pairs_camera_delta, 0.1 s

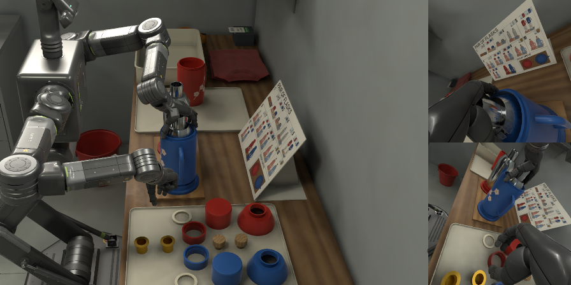R -166 161 1500, -4 82 57, 34 -52 78, 36, tips 15 21 124, 23 72 125, 6 72 125, -10 40 66, -22 39 60. L -115 -41 1707, -8 74 67, -80 35 -49, 96, tips 15 21 118, 20 -108 123, 4 -107 125, -13 -104 121, -27 -101 104. Base. Camera 1181, 4 -82 -57

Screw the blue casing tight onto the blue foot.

R: position x=+0 y=+1 z=+0 rotation rx=-0.1 ry=+0.0 rz=+0.0 grip=+1 thumb thumb_x=+0 thumb_y=-1 thumb_z=+0 index index_x=+0 index_y=+0 index_z=+0 middle middle_x=+0 middle_y=+0 middle_z=+0 ring ring_x=+0 ring_y=+0 ring_z=+0 little little_x=+0 little_y=+0 little_z=+0 | L: position x=-5 y=+4 z=-2 rotation rx=-1.7 ry=+23.5 rz=+16.8 thumb thumb_x=+0 thumb_y=-2 thumb_z=+1 index index_x=+0 index_y=+5 index_z=+2 middle middle_x=+1 middle_y=+1 middle_z=+0 ring ring_x=+0 ring_y=+2 ring_z=+1 little little_x=+0 little_y=+0 little_z=+0 | base forward=+0 left=+0 turn_left=+0.0
